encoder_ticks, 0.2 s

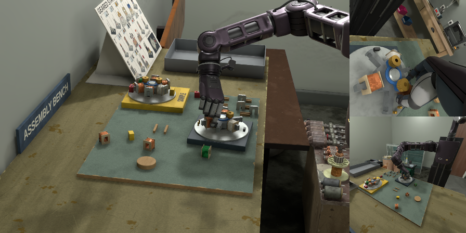R joints 86 62 -104 86 129 -71 -111, 448 -258 62, 16 8 -98, -48 88 -1, 19, tips 12 17 104, 12 61 106, 5 37 56, -8 34 50, -18 33 45. Torso joints 677. Base. Camera 245 1136 734, 19 -88 -43, -97 -22 3
3030,2759,863,3027,3515,1243,786,19,12,17,104,12,61,106,5,37,56,-8,34,50,-18,33,45,677,0,0,2048

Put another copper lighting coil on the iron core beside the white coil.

3032,2759,864,3027,3515,1241,787,19,12,17,104,12,62,106,5,37,60,-8,34,52,-17,33,47,677,0,0,2048
